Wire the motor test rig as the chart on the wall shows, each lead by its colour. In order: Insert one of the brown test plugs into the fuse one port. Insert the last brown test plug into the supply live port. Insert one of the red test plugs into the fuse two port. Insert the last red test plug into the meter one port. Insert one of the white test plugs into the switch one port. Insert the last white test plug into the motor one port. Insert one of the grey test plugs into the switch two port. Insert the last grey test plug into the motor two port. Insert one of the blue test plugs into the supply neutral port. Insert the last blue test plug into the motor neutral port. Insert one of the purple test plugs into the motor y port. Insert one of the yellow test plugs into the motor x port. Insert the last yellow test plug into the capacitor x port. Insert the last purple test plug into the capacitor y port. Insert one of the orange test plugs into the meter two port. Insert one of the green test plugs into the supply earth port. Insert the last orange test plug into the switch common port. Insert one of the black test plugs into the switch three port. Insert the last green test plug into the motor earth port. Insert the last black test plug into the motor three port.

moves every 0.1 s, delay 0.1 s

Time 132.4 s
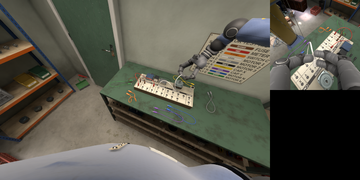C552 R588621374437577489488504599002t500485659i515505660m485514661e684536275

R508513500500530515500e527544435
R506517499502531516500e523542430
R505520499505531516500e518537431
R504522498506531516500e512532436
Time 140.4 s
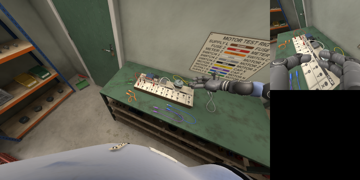C552 R607628366450555567583507556020t500478659i515521660m485520660e695557212

R501496500498498499500
R501495501499498499500
R500495500499498498500
R500495500
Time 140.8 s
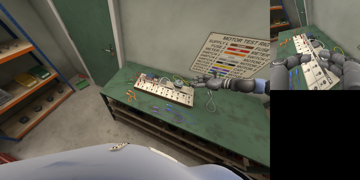C552 R608627366450558564581506558020t500478659i515521660m485520660e696557213

R501496500499499499500
R501496500498498499500
R501495500498498498500
R501496500498498498500
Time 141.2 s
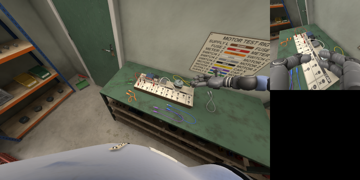C552 R609626366449560561580506560020t500478659i515521660m485520660e696556215

R501495500499498499500
R501495500499498499500
R501495500499498498500
R501496500
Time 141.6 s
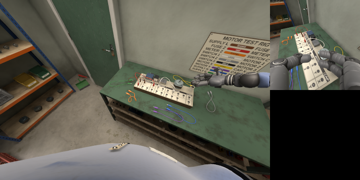C552 R610624367449562559578506562020t500478659i515521660m485520660e696556216

R501496500498499499500
R501496500498498499500
R501495501499498498500
R501495501499498498500
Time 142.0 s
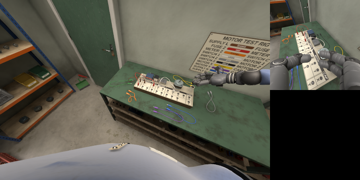C552 R611623367448564556577506564020t500478659i515521660m485520660e696556218

R500495500498498499500
R500495499498498499500
R502495500498498498500
R510493503496492494500
